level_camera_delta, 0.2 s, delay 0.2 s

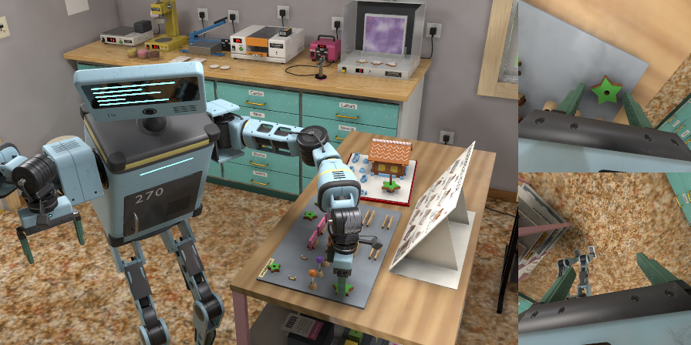R -524 751 1008, 0 100 0, -83 0 -56, 110. L 192 980 1111, 0 100 0, -24 0 -97, 69. Base. Camera 1012, -2 49 87, 100 4 0

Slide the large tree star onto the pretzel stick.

R500500500 L500511500500500500500 B500500500
